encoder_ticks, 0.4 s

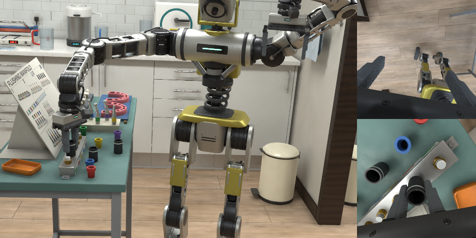R joints 86 42 -98 56 -87 79 -62, 563 -353 65, 0 0 -100, 97 -23 0, 29. L joints -13 130 43 106 134 -99 40, 337 272 390, 0 0 -100, 0 -100 0, 110. Torso joints 474. Base. Camera 1832 334 626, -92 -24 -30, -27 96 5
3023,2520,930,2687,1063,2948,1343,29,1895,3526,2536,3255,3578,925,2501,110,474,0,0,2048

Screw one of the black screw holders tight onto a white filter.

3034,2518,907,2686,1081,2939,1963,0,1895,3528,2537,3251,3580,923,2499,110,473,0,0,2048
